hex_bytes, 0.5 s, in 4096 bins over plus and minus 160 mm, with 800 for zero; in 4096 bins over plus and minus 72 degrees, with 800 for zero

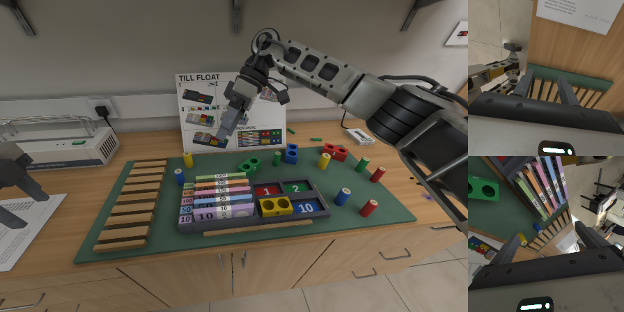R -20 231 362, -45 81 -37, -12 -47 -87, 110. L -399 289 183, 0 100 0, -12 0 99, 48. Base. Camera 436, 0 65 76, 100 0 0

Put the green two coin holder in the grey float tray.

95965E83191B9555330008008008008008008008F9800800800
